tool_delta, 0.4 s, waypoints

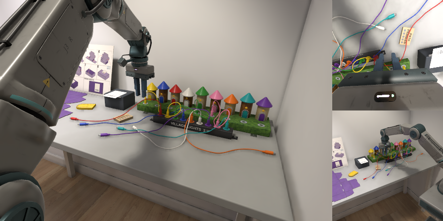R -98 242 759, 2 100 5, -85 -1 52, 22. Base. Camera 1228, 1 38 92, 100 -3 0

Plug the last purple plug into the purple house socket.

R562485506496543538500 B500500500
